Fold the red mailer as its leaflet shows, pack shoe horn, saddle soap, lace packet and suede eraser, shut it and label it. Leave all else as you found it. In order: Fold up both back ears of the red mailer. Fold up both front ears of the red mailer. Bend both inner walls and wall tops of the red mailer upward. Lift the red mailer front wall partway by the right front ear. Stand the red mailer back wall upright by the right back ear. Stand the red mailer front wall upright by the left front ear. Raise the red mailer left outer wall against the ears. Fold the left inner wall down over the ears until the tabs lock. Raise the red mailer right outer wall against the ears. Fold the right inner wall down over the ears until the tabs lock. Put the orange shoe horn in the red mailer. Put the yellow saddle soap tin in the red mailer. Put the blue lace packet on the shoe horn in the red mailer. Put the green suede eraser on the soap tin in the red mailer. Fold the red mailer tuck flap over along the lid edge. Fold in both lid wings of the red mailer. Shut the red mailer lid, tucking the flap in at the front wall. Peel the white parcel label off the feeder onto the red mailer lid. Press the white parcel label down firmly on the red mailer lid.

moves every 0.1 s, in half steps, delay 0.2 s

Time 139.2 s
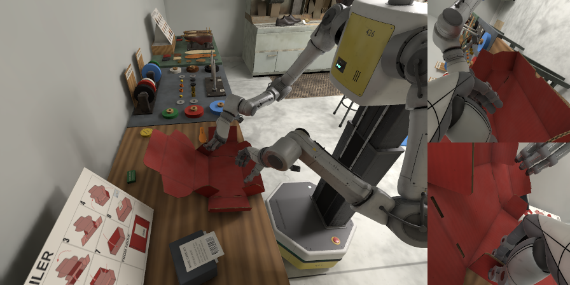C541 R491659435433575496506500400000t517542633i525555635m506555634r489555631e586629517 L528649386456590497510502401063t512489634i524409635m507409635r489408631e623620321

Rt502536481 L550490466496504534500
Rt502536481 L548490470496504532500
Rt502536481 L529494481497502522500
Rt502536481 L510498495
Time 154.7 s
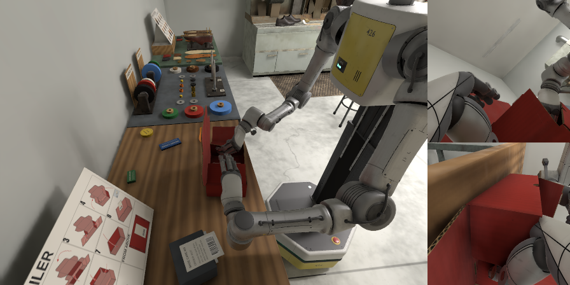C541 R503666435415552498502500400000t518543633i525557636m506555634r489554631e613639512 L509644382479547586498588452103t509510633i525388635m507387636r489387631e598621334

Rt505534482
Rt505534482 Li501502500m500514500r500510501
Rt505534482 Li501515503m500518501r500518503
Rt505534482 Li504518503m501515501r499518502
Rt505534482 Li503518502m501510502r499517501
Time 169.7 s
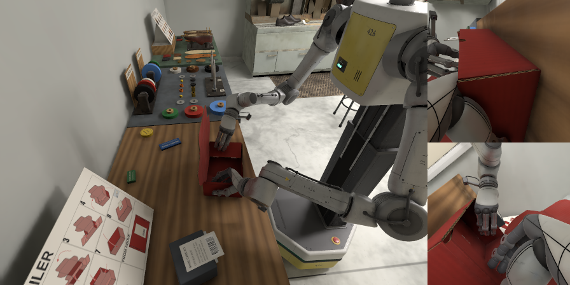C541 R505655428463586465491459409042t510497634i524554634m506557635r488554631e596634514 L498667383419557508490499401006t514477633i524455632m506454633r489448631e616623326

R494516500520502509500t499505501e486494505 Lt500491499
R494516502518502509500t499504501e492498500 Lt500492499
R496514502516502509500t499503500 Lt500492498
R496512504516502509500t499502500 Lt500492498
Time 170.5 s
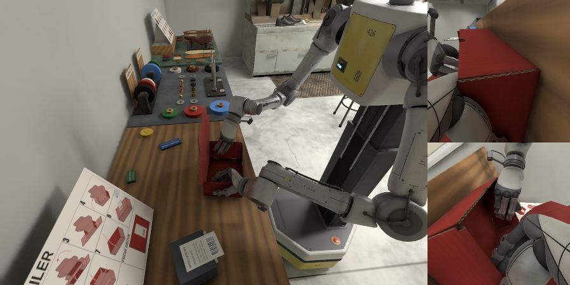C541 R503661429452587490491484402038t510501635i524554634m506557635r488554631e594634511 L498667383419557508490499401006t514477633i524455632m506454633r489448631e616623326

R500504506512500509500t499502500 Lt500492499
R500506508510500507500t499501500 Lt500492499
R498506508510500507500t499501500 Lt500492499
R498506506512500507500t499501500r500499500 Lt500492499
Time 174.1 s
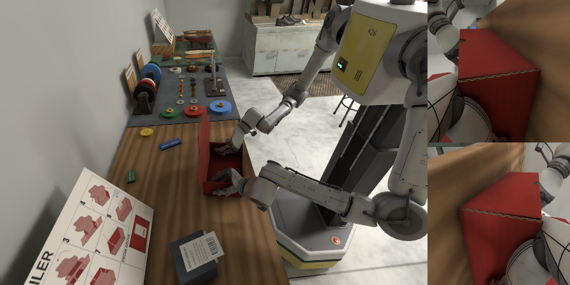C541 R502667434418556504496501400006t514523633i522545632m506546633r488551631e608637512 L498667383418557508490500401006t514476633i524455632m507453633r489448631e616622327

Rt500512497 Lt500492499
Rt500512498 Lt500492498
R502524504t500512498i500497499 Lt500492498
R500512502497500510500t500512498 L500504502502500504500t500492499
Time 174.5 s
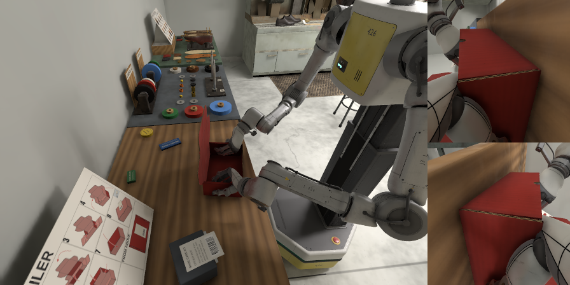C541 R502667434418557505496502400006t514523633i522545632m506546632r488551631e608637512 L498667383418557508490500401006t514476633i524455632m507453633r489448631e616623327

R498500500500498502500t500512498 L502498502500498502500t499492499
R490494497498488506500t500512498 L510496501500490502500t499492499
R482494495498478508500t500511498 L520496501500480504500t499492499
R482496495498474508500t500508499i499497499m500500501 L528496501500474504500t500492498
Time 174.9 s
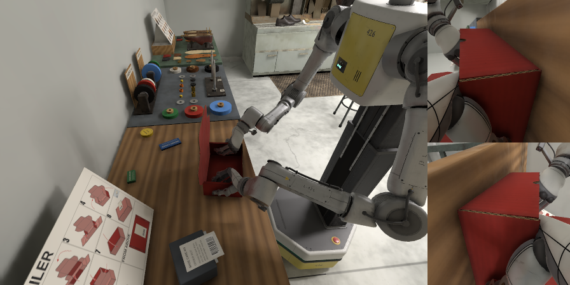C541 R502667434420560504497503400006t514524633i524546633m506546633r488551631e606637513 L498667383419558507491499400006t514476633i524454633m507453633r489448631e616623327

R482496497498474506500t500510498i498496498m500499500 L528496503500474502500t500492498
R488498499498482504500t500511498 L518498503500482502500t500491499
Rt500512498 Lt500491499
Rt500511498 Lt500489498
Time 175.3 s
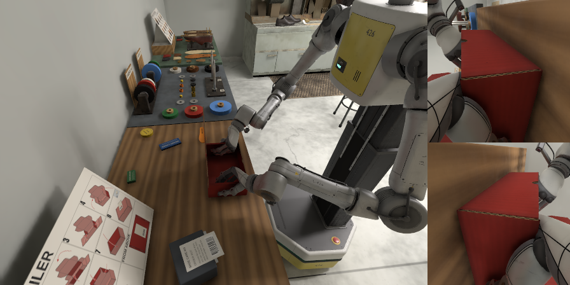C541 R498666433419557490514502401006t514524633i523545632m506546633r488551631e594631524 L503666382419558494507500400006t514477633i524455632m506454633r489448631e627630335

Rt500512498 Lt500489498
R502498500500502498500t500509498i500498499 L502500502500498498500t500492499i499503499
R500490502501506486500t500503500i500499500 L500490502503498488500t500498500i500501500e485504511
R498482504501508476500t500499500i500501500m500501500 L498480500503496478500t500501500i499500500m500499500e474500507
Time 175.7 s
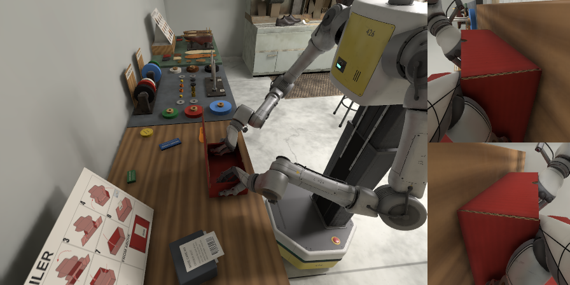C541 R497666432419558489515501401006t514524633i523545632m506546633r488551631e592629526 L503666382419558493509499400005t514476633i524454633m507453633r489448631e629631338

R498482504501506480500r500501500 L498480498503496478500t500501500i500499500r500499500e472498501
R500488504501504488500t500499500m500501500r500502500 L500488496501498486500t500501500m500499500r500498500
R502490504502502492500t500498500i499500500r500502500 L502492496500498492500t500502500m500499500r500498500
R502490506502502494500t499496500i500501501m500502500r500504500 L504490496500498494500t499504500i501497501m500497500r500496500
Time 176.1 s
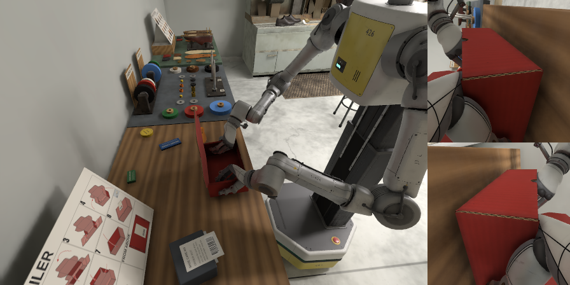C541 R497665433427568491512500401009t514523633i523548633m506548634r488551631e587627527 L503664382427568493510501401008t514477633i524453633m507452634r489448631e625631339

R500492506502500494500t499495500i501509502m500510500r500509500 L502492496498500494500t499505499i502489501m501491500r500491500
R500488506500500492500t499494500i501517501m500517500r500511500 L502490496498500492500t499506500i502478501m500487501r500489500
R504472504501500482500t499495500i501526499m500519499r500519501 L506474498501500482500t499506500i500469499m500484500r500487500
R512456505503500472500t499494500i500523499m500516500r500514500 L512456501503500472500t499506501i500475500m499483501r500485500
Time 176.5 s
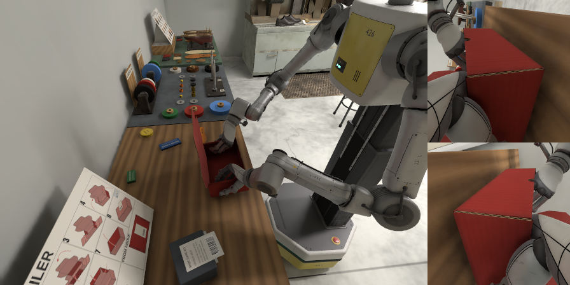C541 R497663434430571492511500401020t513518633i524554635m507556634r488559631e584625528 L504663381430571493510500401019t513482633i525447634m507446633r488441631e623630337

R522442507504500466500t499493500i500517500m500517501r500515500e449460515 L520444499504500466500t499507500i499484501m500480501r500482500
R532438510504500464500t499491500i500511501m500515501r500512500 L530438500504500464500t499508500i499491501m500481501
R547434514504500464500t499492500i501508501m500513501r500513500 L548434496504500464500t499508500i500493501m500486501r500487500
R559430521504500464500 L560432495504500464500t499504500e478474467
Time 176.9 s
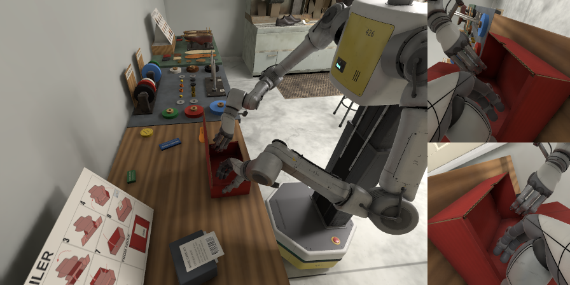C541 R500654435445584494511500401054t512510633i524582635m507579635r488578631e576619531 L507654380446584494511500401054t512490633i525417635m507422635r488421631e617627333

R567428525504500464500t500499500 L566430493506500464500
R565434525506500466500t500502500i500501500 L564434493504500466500t500499500m500499500
R541458516503500476500 L542458494503500478500t500498500
Rt500503501 L516482499t500497501
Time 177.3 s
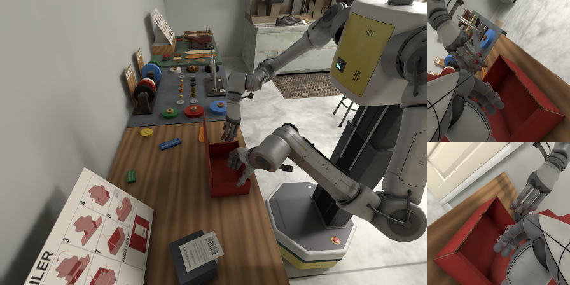C541 R513641439467594496511500401067t511505633i525588635m507589635r488588631e570611537 L520641379468595497511500401067t511495633i525412635m507412636r488411631e612621326

Lt500497500
Rt500503500 Lt500497500
R504498502t501503500 Lt500497500
R504490502t501503500e500492498 L504490500t500497500e496492502
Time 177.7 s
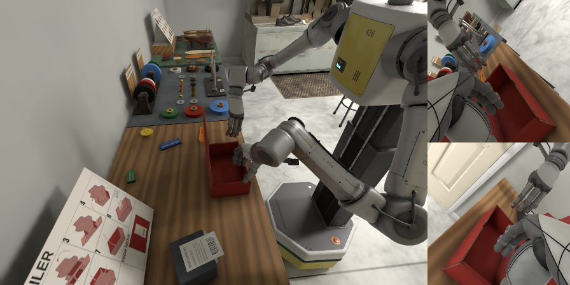C541 R517638440474597497511500401065t512508634i525588635m507589635r488588631e568608539 L524637379474596497511500401064t512492634i525412635m507412636r488411631e611619323

R504474500t500503500e498478496 L504476500t500497500e496476502
R502458500t500503500e496462496 L502458502t500497500e494462502
R502448500e494454498 L502448502e492454500
R502450502e496452500 L502448502e492454500
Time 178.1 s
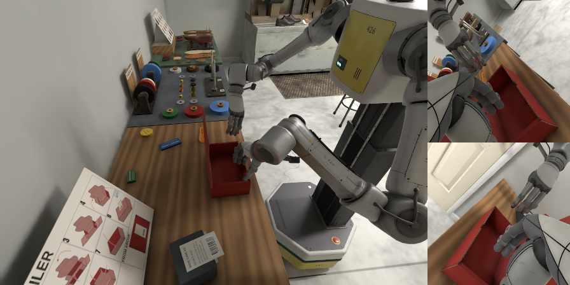C541 R517634440475597497511500401061t512511634i525588635m507589635r488588631e568606539 L524634379474597497511500401060t512489634i525412635m507412636r488411631e611617323

R502454502e496454500 L502452500e494456502
R502456502e498458498 L502456500e496458502
R502458500e498458498 L502458502e496458502
R502458500e498458498 L502458502e496458502
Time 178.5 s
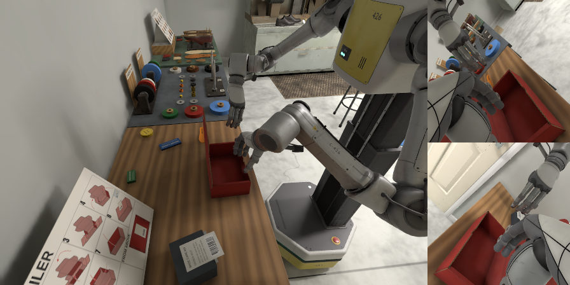C541 R517624441475597497511500401060t512513634i525588635m507589635r488588631e567597539 L524624379474597497511500401059t512487634i525412635m507412636r488411631e610607322

R502460502e500458498 L502460500e498460502
R502470502e504464496 L504472500e502462506
hold
L502496502
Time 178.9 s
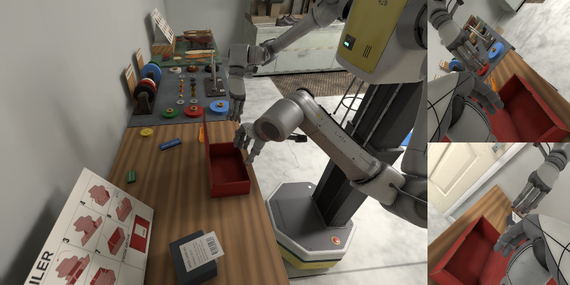C541 R517615441474597497511500401060t512513634i525588635m507589635r488588631e567588539 L524615378474597497511500401059t512487634i525412635m507412636r488411631e610598322

hold
hold
hold
B500500501
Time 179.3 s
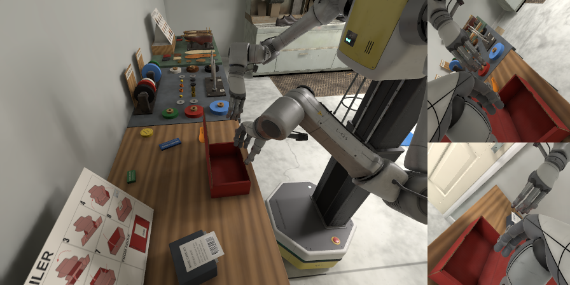C541 R517615441475597497511500401060t512513634i525588635m507589635r488588631e568586539 L524615379474597498511500401059t512487634i525412635m507412636r488411631e611596323

B501499506
B503496516
B505493528
B507491538
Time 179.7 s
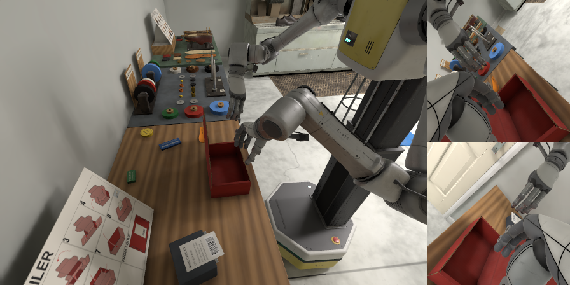C541 R517615439474597497512500401060t512513634i525588635m507589635r488588631e568586538 L524615377474597497512500401059t512487634i525412635m507412636r488411631e611596323

B508490548
B510488557
R504498500 B512486565
B513484572
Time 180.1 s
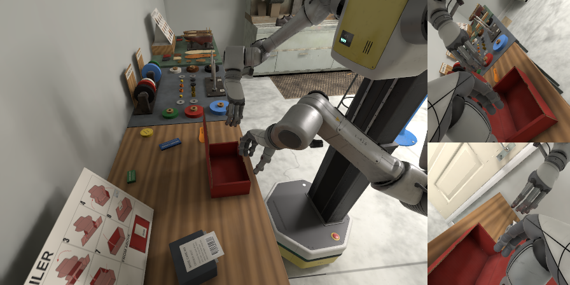C541 R514615427475597494524500403060t512513634i525588635m507589635r488588631e555586532 L529615367475597494524500403059t512487634i525412635m507412636r488411631e621596323

B514483576
B514483580
B515483582
B515483582
